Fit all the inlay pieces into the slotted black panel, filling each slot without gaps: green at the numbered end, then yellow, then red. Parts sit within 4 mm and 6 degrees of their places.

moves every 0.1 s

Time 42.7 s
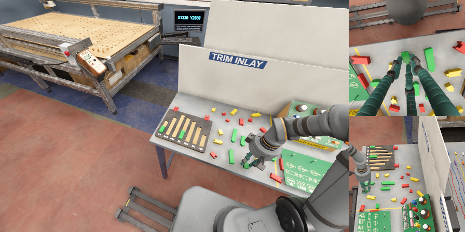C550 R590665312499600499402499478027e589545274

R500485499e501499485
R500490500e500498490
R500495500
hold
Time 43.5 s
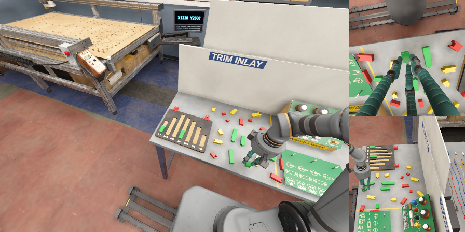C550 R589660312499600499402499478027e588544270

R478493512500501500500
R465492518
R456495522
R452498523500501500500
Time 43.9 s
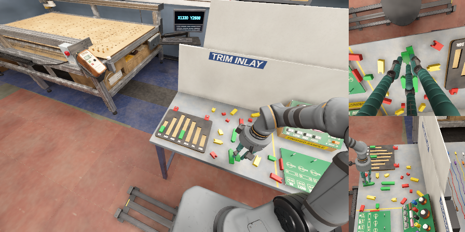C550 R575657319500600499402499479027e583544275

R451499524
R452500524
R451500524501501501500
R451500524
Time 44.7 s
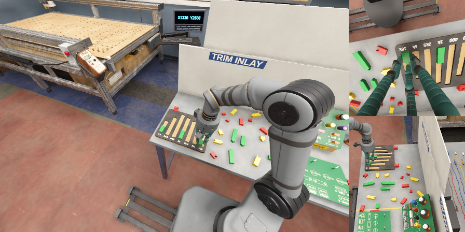C550 R532657340500600499402499482027e560550300

R451500524
R451500524
R452500525
R452500524501501500500e467519521
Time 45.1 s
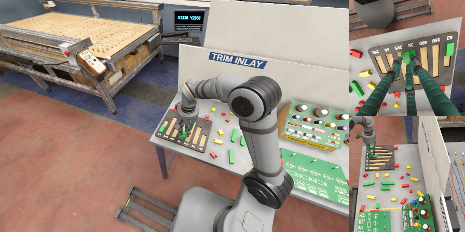C550 R511657351499600499402499483027e545556311

R455500522e467518520
R460500520501501501500e470515518
R468502516
R479504511
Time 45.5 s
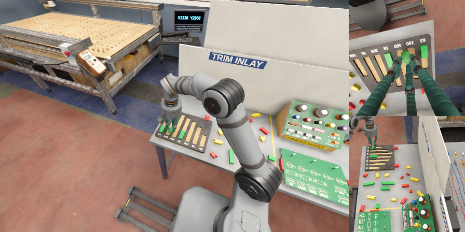C550 R493657359499600499401499484027e531563319

R489505506
R496506503
R499505501
R500502500
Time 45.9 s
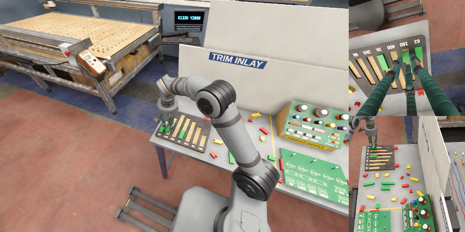C550 R490660361499600499401499485027e528566321

hold
R500500499
hold
R500500500
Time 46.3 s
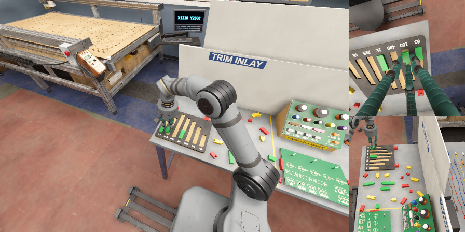C550 R490660361499600500401499484027e529566320

hold
R500501500500501500500
R500502500499502500500
R500503500
R500505500
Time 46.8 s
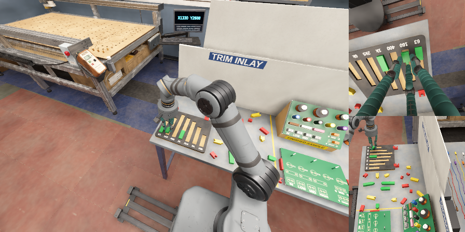C550 R490660361499600499401499486027e528566321

R500507500
R500509500
R500509500
R500507500
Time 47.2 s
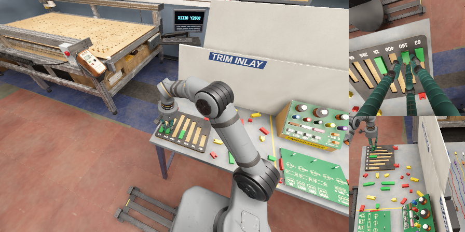C550 R490664361499600499401499486027e528568322

R500504499
R500502499
R500501499
hold
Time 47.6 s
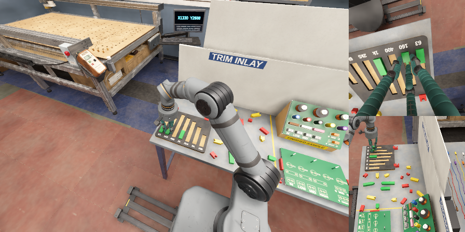C550 R490665361499600499401499486027e528568322

R500500499
hold
hold
R500500500500501500505
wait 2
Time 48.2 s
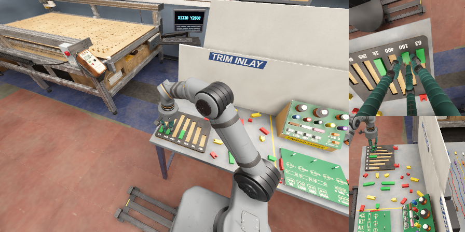C550 R490665361499600499401499487032e528568322

hold
hold
hold
R499496500
R500491500
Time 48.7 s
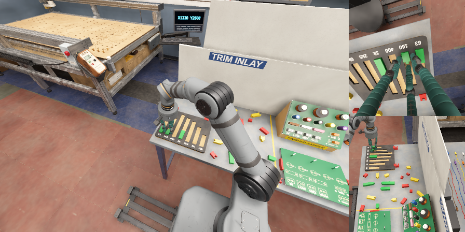C550 R490664360499600499401499487032e528568321

R501486500
R503483499500503500500
R512488498500512500500
R523494496499522500508
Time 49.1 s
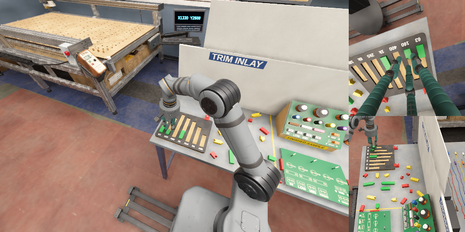C550 R494658360499600499400499500032e531564319

R536498494499534500500
R545499493500543499500
R549500491499548499500
R550500491499549499500
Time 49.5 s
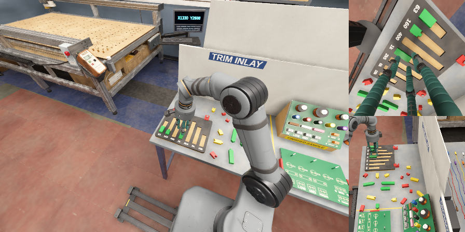C550 R513658357499600499421499561040e544559315

R550500491499549499500
R550500491499549499500
R550500491500549499500e531495486
R550500492500549499500
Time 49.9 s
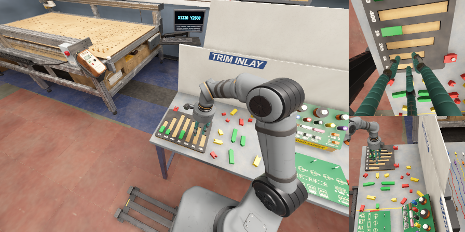C550 R535658353499600500484500599040e558555308

R550500491500550500500
R549500492500550500500
R550500492499549499500
R550500491499549499500
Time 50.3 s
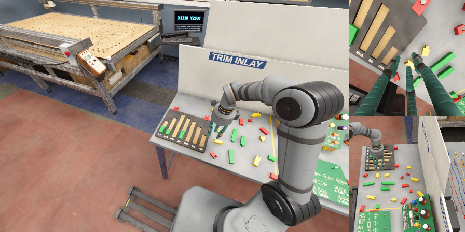C550 R557658349499600500557500582040e571553302

R549500492500548499500
R548500492500547499500
R543502492500542499500
R536504494500535499500
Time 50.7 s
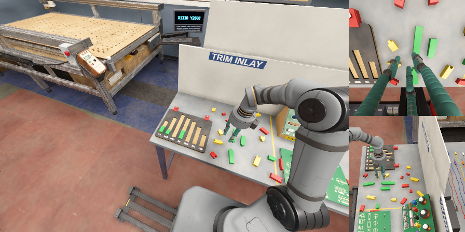C550 R577659346500600501596500529040e581551297

R525506496500525499500
R515507497500516500500
R506505499500507500500
R502502500
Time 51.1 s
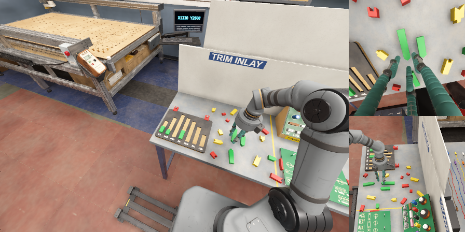C550 R583661345500600501600500508040e584552297

R500500500500500499500
R500500500
hold
hold
R500502500
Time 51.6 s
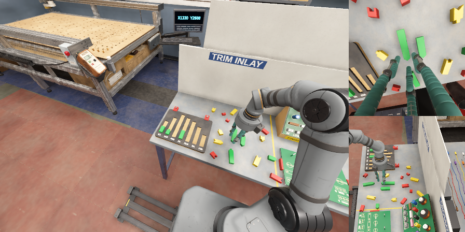C550 R583661345501600501600499508040e584552297

R500504500
R500507500
R500510500
R500510500500500499500
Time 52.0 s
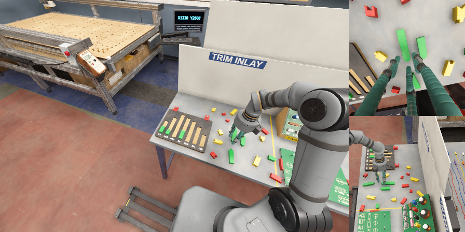C550 R583664345501600500600499508040e584553298

R500509500
R499506500
R500503500
hold
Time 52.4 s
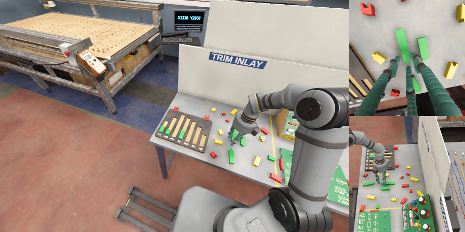C550 R583667345502600500600498508040e584554300

hold
R500500500500500500484
hold
hold
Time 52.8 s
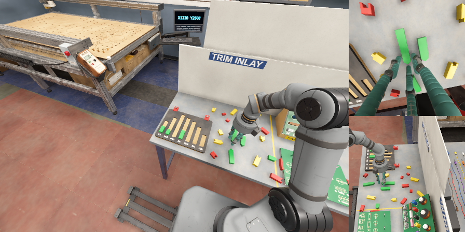C550 R583667345502600500600498508032e584554300

hold
R500499500
R500497500
R500493500
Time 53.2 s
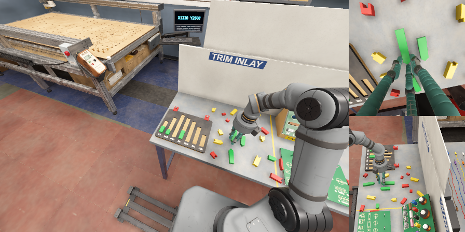C550 R583667345501600500600499508027e584554300

R500488500
R500484500
R500487500
R500492500
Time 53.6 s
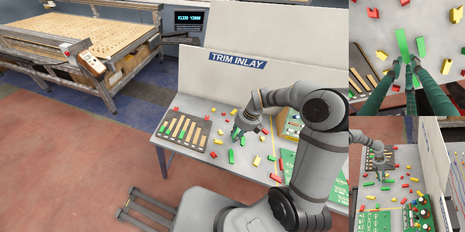C550 R583661345501600501600498508027e584552297

hold
hold
hold
R498498500500497500500
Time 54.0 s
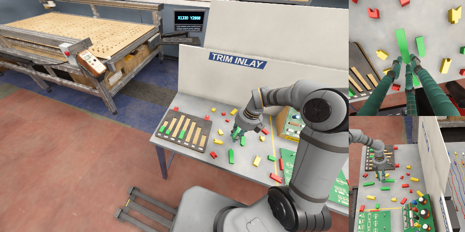C550 R583660345501600500600499508027e584551296

R495496500500492500500
R488494500500481500500
R482493499500469500500e494500495
R477494501500460500500
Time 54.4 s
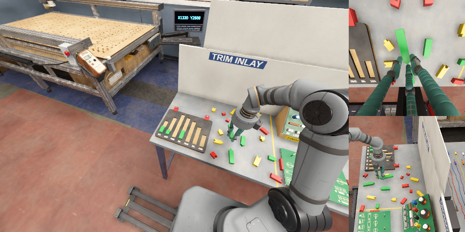C550 R577657345502600501590498543027e582551295

R475497503500456501500
R473499508500454501500
R472500511500453500500
R470500513500453500500
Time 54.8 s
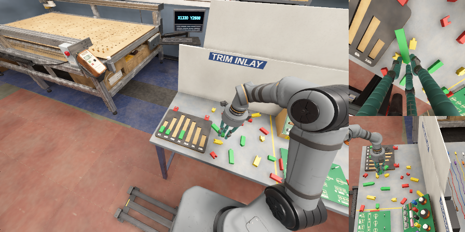C550 R565657348500600501540499592027e577551298

R469500515501453500500
R467500518501454501500
R464500519500454501500
R461500520500453500500
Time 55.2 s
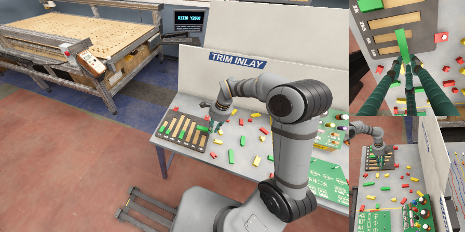C550 R550657356499600501470499596027e569554305

R458500521501453500500
R455500521501453500500
R452500520501453500500
R449500519501453500500
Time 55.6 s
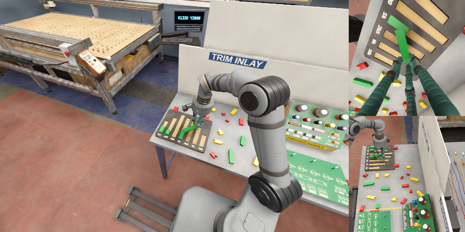C550 R529657365499600500415499552027e556558315

R448500517501455501500
R451500514500459501500
R458500511500465500500
R469502508501475500500
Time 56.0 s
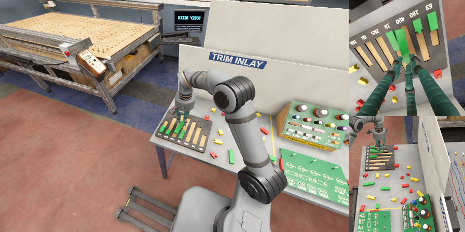C550 R509657370499600499400499496027e541564323

R480505504501484501500
R490505502501491501500
R497505501
R499504500
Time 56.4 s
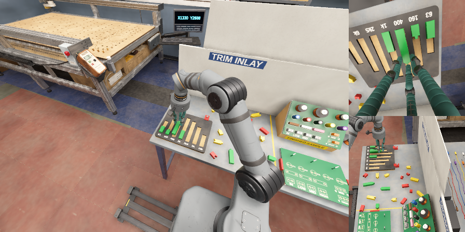C550 R505660372498600500401498485027e537566325

hold
hold
hold
R500501499499500500500
R500502499
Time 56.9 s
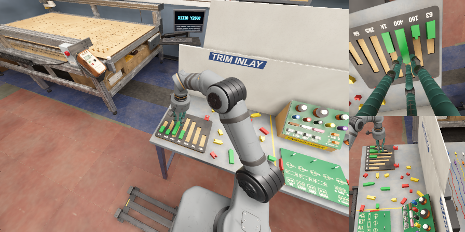C550 R505660371498600499401498485027e537566325

R500504500499499500500
R500505500e501505501
R500507500e501506501
R500508500
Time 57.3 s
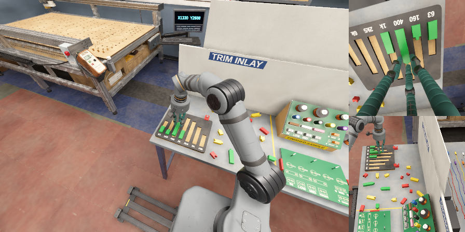C550 R505663371498600499401498484027e537568326

R500508500
R500508500
R500505499
hold
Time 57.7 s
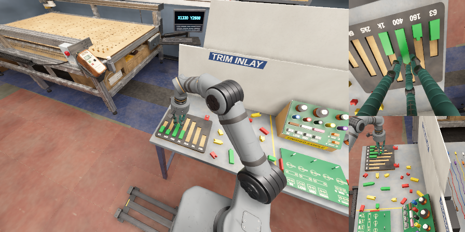C550 R505665371498600499401498484027e537569327

R499501498
hold
hold
R500501499500500500510
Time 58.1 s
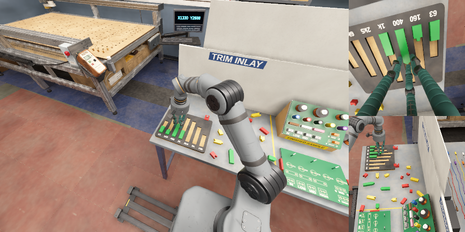C550 R505665371498600499401498484027e537569326

R500501499500500500505
hold
hold
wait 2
R500496500
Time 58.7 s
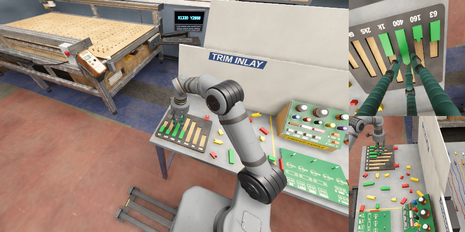C550 R505665371498600499401498484032e537569326

R500492500
R500487500
R502484499
R509488495
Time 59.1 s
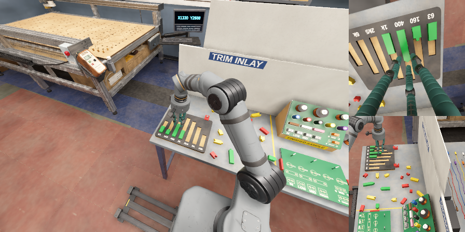C550 R505660370498600499401498484032e538567325

R518494489500499500508
R530497483500498500500
R539499478500498500500
R543500475500497500500
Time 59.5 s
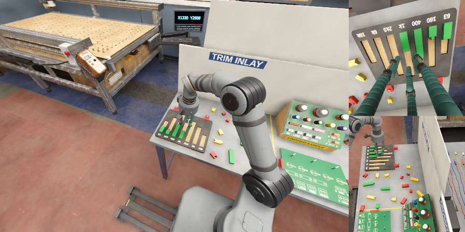C550 R517658363498600499402498482040e547561318

R544500474499497499500
R544500474499497499500
R544500475
R544500475500498500500
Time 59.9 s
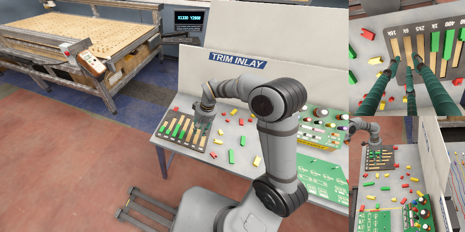C550 R537658352499600500402499478040e561554307

R544500474500497500500
R543500474499497499500
R544500475499497499500
R543500475499497499500
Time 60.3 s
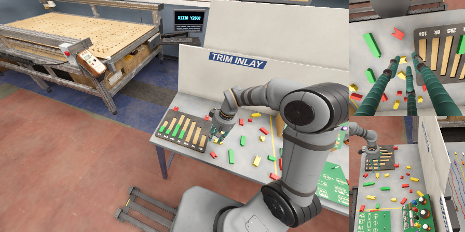C550 R556658341499600500404499474040e573550295

R542500475499498499500
R537502479500498500500
R530505483500498500500
R521506488
